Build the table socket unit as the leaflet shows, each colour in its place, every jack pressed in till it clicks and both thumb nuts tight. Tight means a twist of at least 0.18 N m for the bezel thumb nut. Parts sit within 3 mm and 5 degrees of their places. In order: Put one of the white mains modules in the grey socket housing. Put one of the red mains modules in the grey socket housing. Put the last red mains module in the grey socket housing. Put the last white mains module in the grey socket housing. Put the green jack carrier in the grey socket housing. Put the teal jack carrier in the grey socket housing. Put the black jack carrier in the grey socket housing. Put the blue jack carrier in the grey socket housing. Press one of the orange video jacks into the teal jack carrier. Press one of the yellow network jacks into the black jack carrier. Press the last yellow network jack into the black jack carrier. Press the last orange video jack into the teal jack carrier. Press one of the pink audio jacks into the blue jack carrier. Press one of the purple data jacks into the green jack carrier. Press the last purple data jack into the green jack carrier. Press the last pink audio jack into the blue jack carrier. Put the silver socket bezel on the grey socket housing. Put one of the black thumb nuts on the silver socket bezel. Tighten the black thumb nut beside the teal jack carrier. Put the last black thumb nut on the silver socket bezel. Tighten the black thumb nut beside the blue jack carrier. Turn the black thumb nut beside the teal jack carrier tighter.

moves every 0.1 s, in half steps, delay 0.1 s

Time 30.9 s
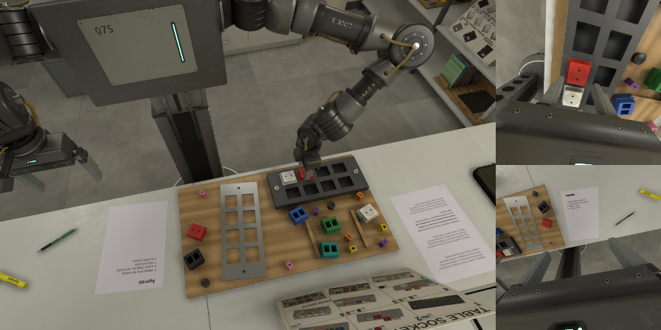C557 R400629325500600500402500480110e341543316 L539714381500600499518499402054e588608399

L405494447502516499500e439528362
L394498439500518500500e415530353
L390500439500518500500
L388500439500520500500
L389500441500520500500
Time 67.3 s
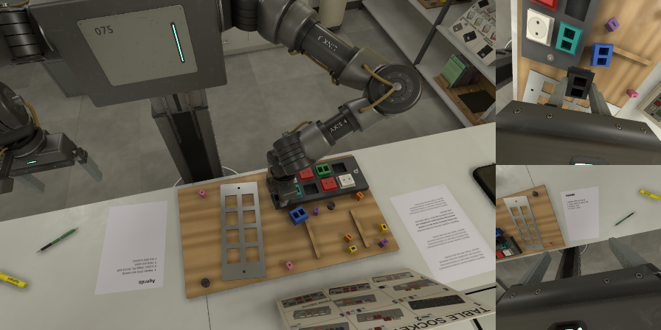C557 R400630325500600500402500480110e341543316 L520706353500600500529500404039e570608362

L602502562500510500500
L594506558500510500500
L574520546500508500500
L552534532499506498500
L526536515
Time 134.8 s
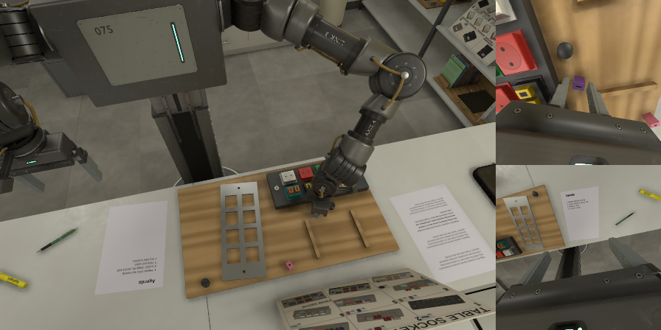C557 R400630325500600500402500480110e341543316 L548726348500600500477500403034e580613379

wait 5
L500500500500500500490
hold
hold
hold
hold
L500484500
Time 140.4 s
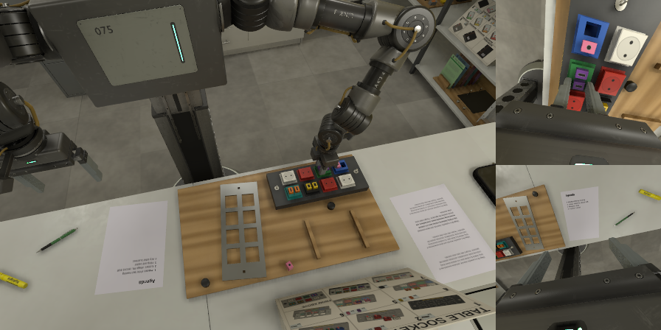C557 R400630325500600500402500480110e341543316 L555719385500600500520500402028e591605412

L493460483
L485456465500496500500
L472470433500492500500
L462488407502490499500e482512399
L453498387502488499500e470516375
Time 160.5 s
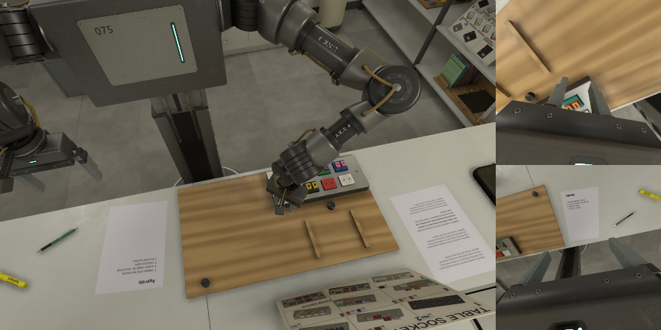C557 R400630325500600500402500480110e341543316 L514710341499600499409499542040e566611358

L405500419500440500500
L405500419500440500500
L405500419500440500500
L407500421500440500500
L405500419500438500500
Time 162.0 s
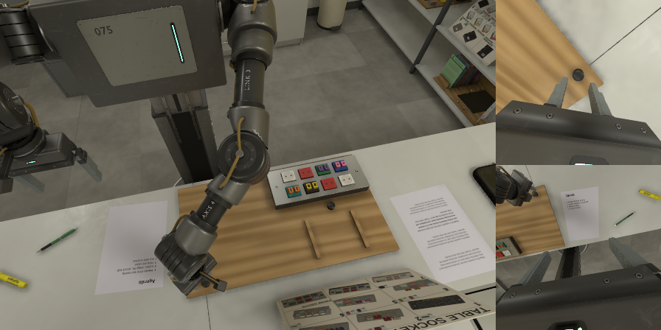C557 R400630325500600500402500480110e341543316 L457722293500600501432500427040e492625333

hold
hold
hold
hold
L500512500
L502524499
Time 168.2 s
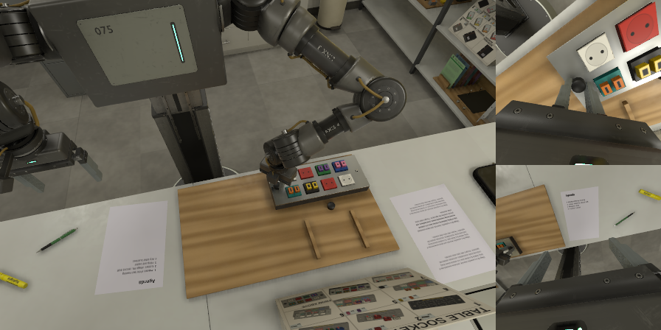C557 R400630325500600500402500480110e341543316 L516720369500600500571500429025e572624374

L498502501500614500500
L498502501500614500500e497494490
L498502501500616500500
L498502501500618500500
L498502501500614500500
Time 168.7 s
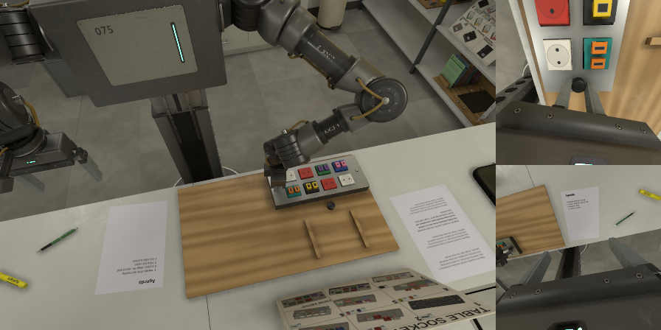C557 R400630325500600500402500480110e341543316 L516720370500600500484500401025e572623372

L498502501500614500500e495494491
L498502501500616500500
L498502501500616500500
L498502501500614500500e496494489
L498502501500614500500
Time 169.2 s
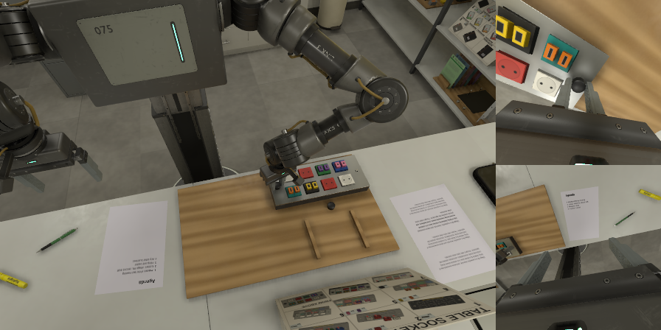C557 R400630325500600500402500480110e341543316 L516720370500600500404500474025e571621370

L498502501500614500500
L498502501500616500500
L498502501500616500500e494494489
L498502501500616500500
L498502501500616500500
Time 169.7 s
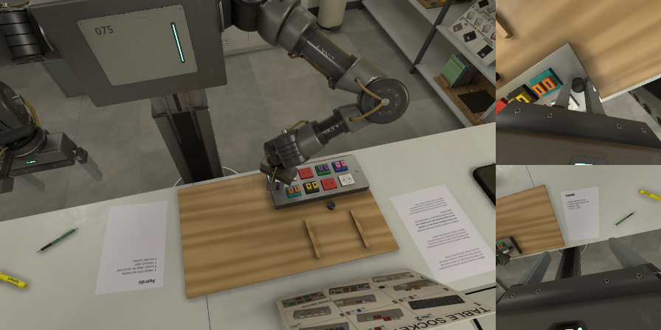C557 R400629325500600500402500480110e341543316 L516720370500600500421500562025e571620368

L498502501500616500500
L498502501500614500500e500508506
L498502501500616500500
L498502501500614500500
L498502501500616500500
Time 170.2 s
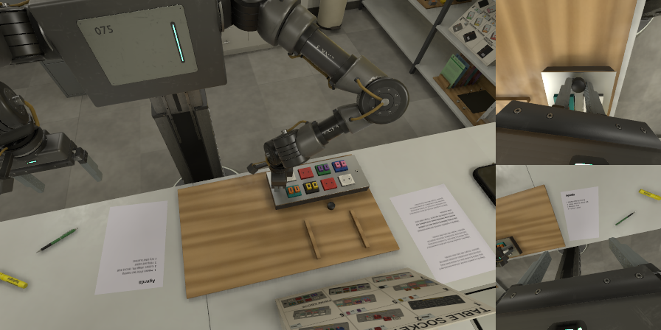C557 R400629325500600500402500480110e341543316 L516720370500600500524500597025e570619368

L498502501500608500500e494494489
L498502501500570500500
hold
hold
hold
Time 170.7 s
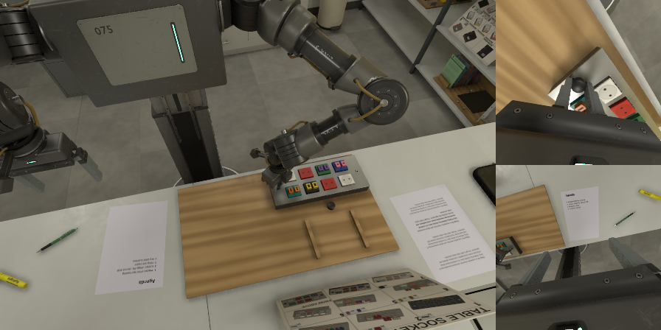C557 R400630325500600500402500480110e341543316 L516720369500600500569500572025e570618367

L498502501500502500514
L498502501500502500506
hold
hold
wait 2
L500500500500472500500
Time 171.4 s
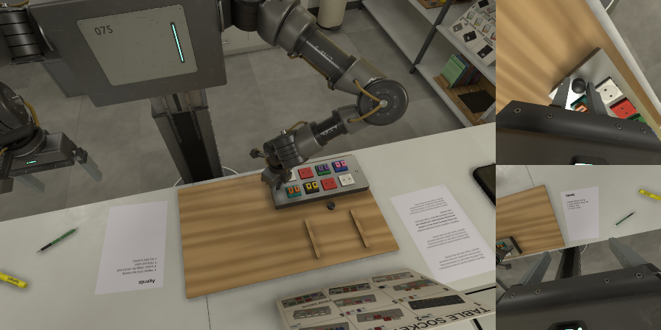C557 R400629325500600500402500480110e341543316 L516721370500600500570500572031e570619367

L498500501500426500500
L498500501500392500500
L500500500500382500500
L500500500500380500500e504504507
L500500500500380500500
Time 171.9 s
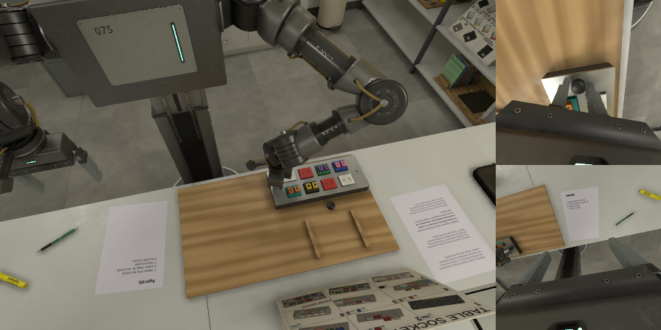C557 R400629325500600500402500480110e341543316 L516721370500600500498500600031e570620369

L500500500498382501500
L500500500500382500500e502506508
L501500502500380500500
L500500500500382500500
L500500500500380500500
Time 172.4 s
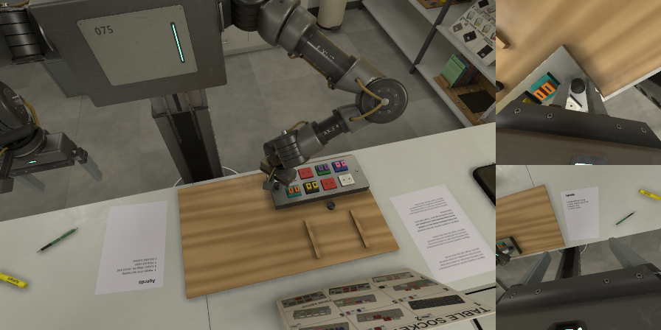C557 R400630325500600500402500480110e341543316 L515721370500600500416500554031e571622371

L499500498500380500500e498502501
L500500500500380500500
L500500500500378500500
L501500502502380499500
L500500500500380500500
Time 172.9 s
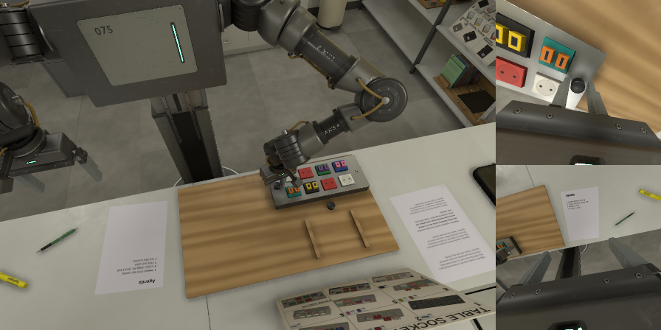C557 R400630325500600500402500480110e341543316 L515721370500600500420500441031e572624373

L500500500499382498500e499506503
L501500502500382500500
L499498498500380500500
L500500500500380500500e498504501
L498500501500380500500
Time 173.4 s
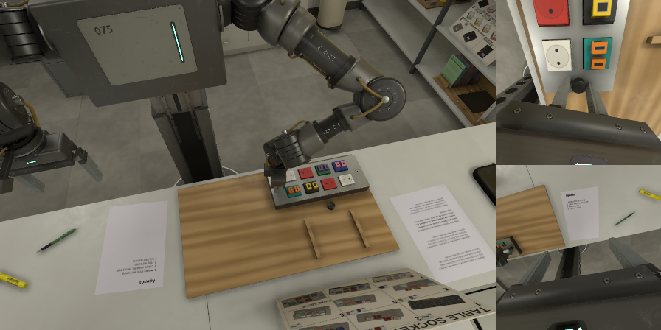C557 R400630325500600500402500480110e341543316 L516721370500600500505500400031e572625375

L500500500500382500500
L501500502500380500500
L500500500500382500500
L500500500500380500500e501502502
L500500500500380500500
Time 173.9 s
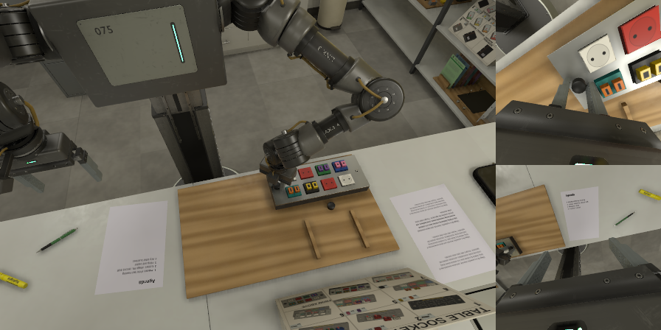C557 R400629325500600500402500480110e341543316 L516721370500600500591500459031e572627377

L497500499500406500487
L498500501501454502500
L500498500501488502500
hold
L498498501500526500500
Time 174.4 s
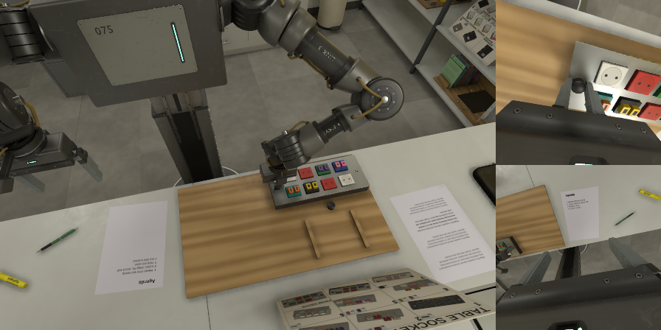C557 R400630325500600500402500480110e341543316 L516721370500600500598500522025e572628377

L498498501500574500500
L498496501500608500490e499492490
L498496501500618500500
L498496501500620500500
L498496501500622500500e499490492
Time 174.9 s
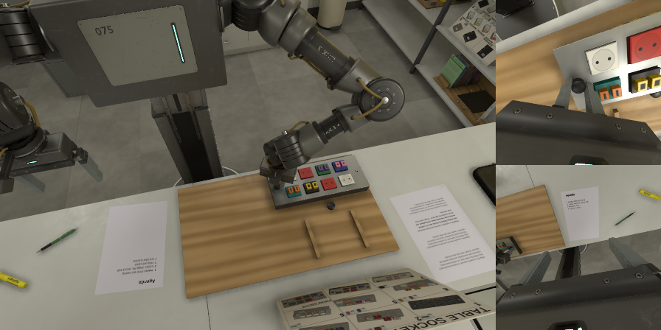C557 R400630325500600500402500480110e341543316 L516721370500600500590500457025e572627376

L498496501500620500500
L498496501500622500500
L498496501500622500500e499492490
L498496501500620500500
L498496501500622500500
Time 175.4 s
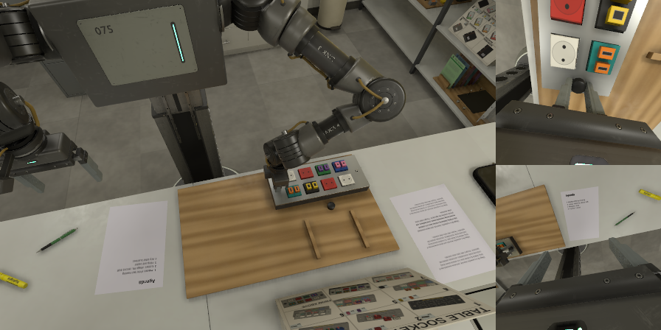C557 R400630325500600500402500480110e341543316 L516721370500600500502500400025e572625374

L498496501500620500500
L498496501500620500500e499490490
L498496501500620500500
L498496501500620500500
L498496501500622500500e497490490
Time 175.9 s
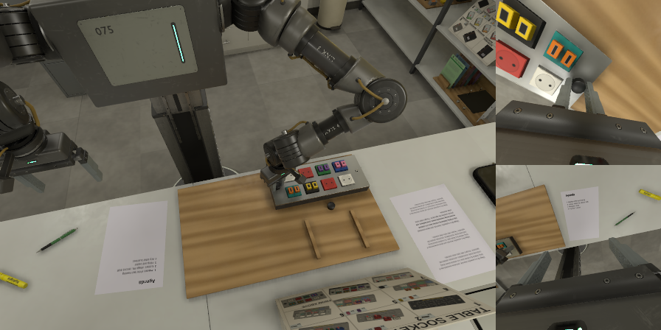C557 R400630325500600500402500480110e341543316 L516721370500600500407500463025e572623373

L498496501500620500500
L498496501500620500500
L498496501500622500500
L498496501500620500500e496490489
L498496501500620500500
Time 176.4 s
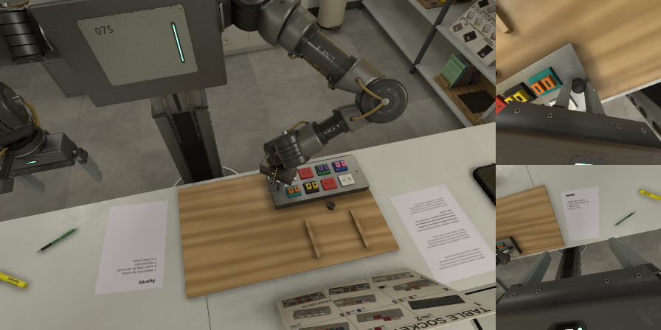C557 R400630325500600500402500480110e341543316 L516721370500600500418500558025e571622371

L498496501500620500500
L498496501500620500500
L498496501500620500500e496490487
L498496501500620500500
L498496501500622500500
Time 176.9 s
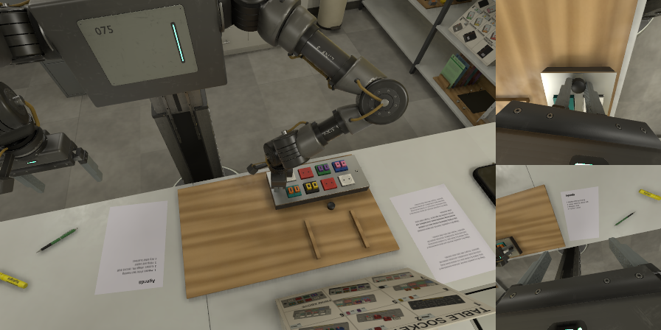C557 R400630325500600500402500480110e341543316 L516721370500600500525500597025e570620368

L498496501500594500500
L498496501500546500500
hold
hold
L498496501500498500515
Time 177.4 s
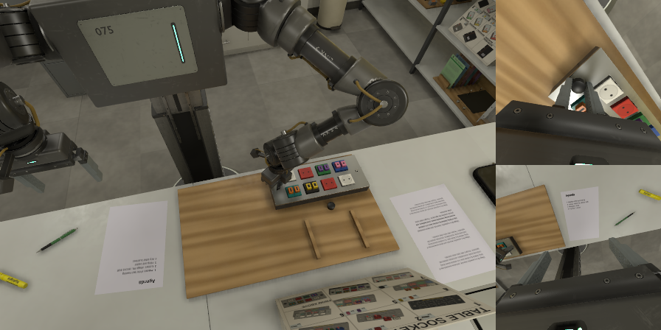C557 R400629325500600500402500480110e341543316 L516721370500600500572499570025e570619367

L498496501500498500506
hold
hold
L500500500500492500500
L500500500500452500500e503500503
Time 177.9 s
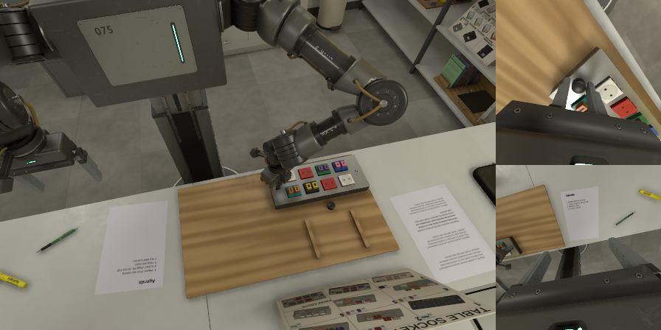C557 R399630325500600500402500480110e341543316 L515720370500600500570500571031e570619367

L502500499500406500500
L500500500500382500500e504504507
L501500502500380500500
L501500502500380500500
L500500500500380500500e502506508
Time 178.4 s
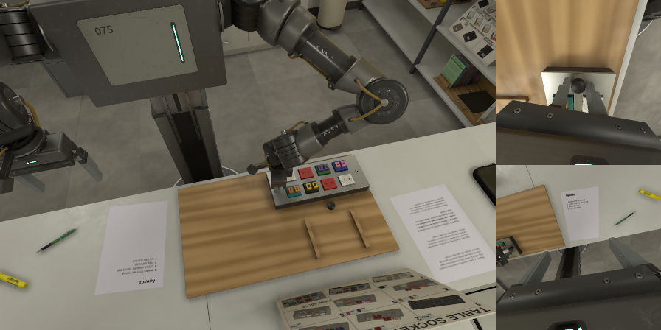C557 R400630325500600500402500480110e341543316 L515721370500600501480499598031e571621369

L500500500500378500500
L500500500499380498500
L500500500499382498500e500508506
L498500501500382500500
L500500500500378500500e502502506
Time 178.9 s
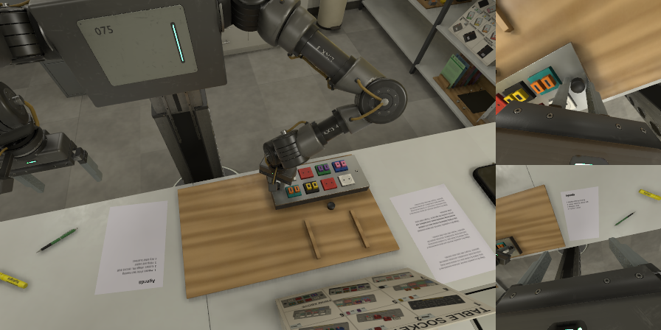C557 R400629325500600500402500480110e341543316 L515721370500600500403500525031e571623371

L500500500500380500500
L500500500500380500500
L501500502500382500500
L500500500499378498500e501506502
L500500500499380498500
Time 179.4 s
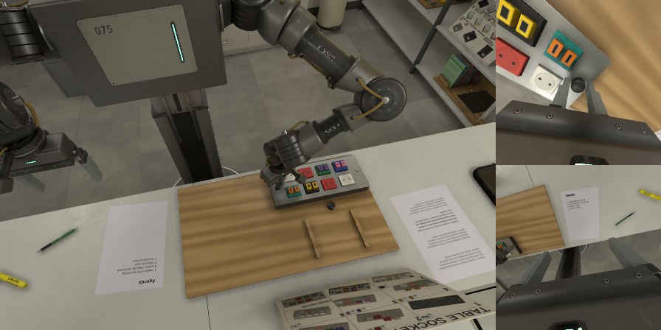C557 R400630325500600500402500480110e341543316 L516721370500600500425500433031e572624374

L500500500500380500500
L500500500500380500500e502504506
L500498500500380500500
L500498500500378500500
L500500500500380500500
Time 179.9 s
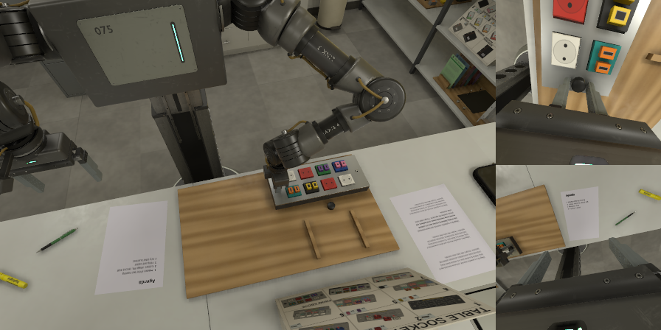C557 R400629325500600500402500480110e341543316 L515720370500600500527500404031e572625375

L500500500500382500500e499504503
L500500500500380500500
L500500500500380500500
L500500500500378500500
L498500501500386500487e501502502
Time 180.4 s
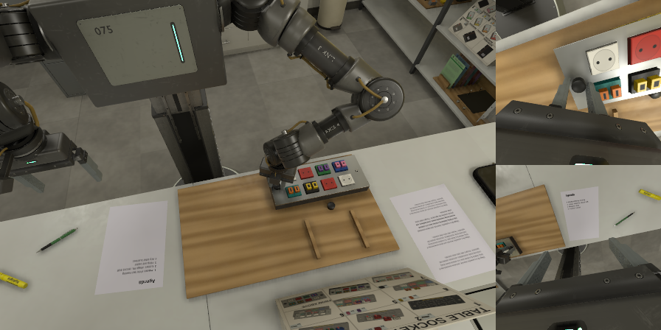C557 R400630325500600500402500480110e341543316 L516721370500600500598500480031e572627377

L500500500500430500500
L500500500500472500500
hold
L498500501500508500500
L498500501500550500500
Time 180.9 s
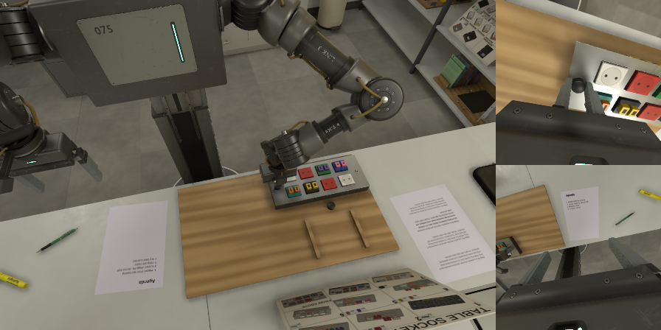C557 R400630325500600500402500480110e341543316 L516721370501600500598500521025e572627377

L498500501501594502500
L498500501501616502490
L498500501500620500500e499492490
L498500501500620500500
L498500501500618500500
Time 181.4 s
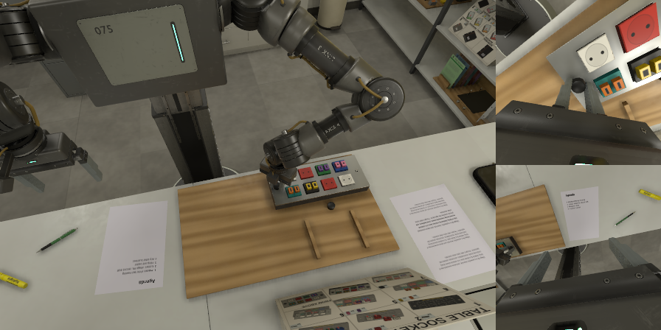C557 R400630325500600500402500480110e341543316 L516721370500600500571500430024e572626376

L498500501500620500500
L498500501502620499500e501492489
L498500501502620499500
L498500501502620499500
L498500501501620502500e500490494
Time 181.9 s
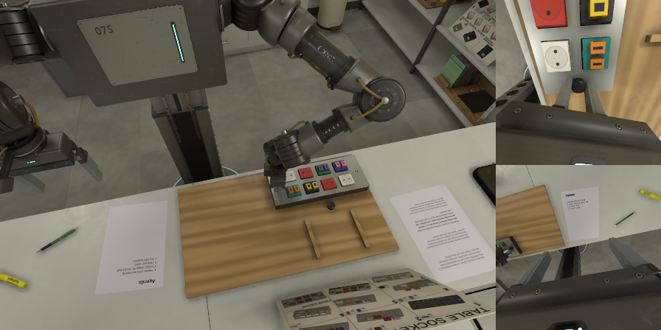C557 R400629325500600500402500480110e341543316 L516721370500600500480500402024e572625374

L498500501503620501500
L498500501502622499500
L498500501500620500500
L498500501500620500500
L498500501500618500500e496492489
